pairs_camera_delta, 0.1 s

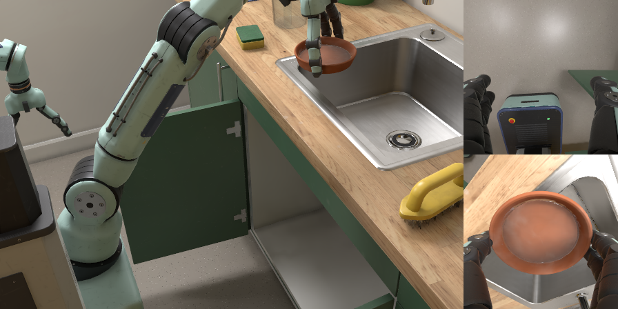R 225 -247 1405, 24 82 52, 36 -58 73, 140, tips 0 -83 177, 15 78 178, -15 79 178. L -599 -49 1800, 6 80 60, 93 -26 25, 152, tips 0 92 177, 15 -91 178, -15 -91 178. Camera 1492, -6 -80 -60

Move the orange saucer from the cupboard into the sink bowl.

R: position x=+47 y=+10 z=+9 rotation rx=+0.0 ry=+0.2 rz=-0.4 grip=-15 thumb thumb_x=+0 thumb_y=+22 thumb_z=+4 index index_x=+0 index_y=-16 index_z=+4 middle middle_x=+0 middle_y=-18 middle_z=+3 | L: position x=-1 y=+0 z=+0 rotation rx=-0.1 ry=+0.0 rz=-0.1
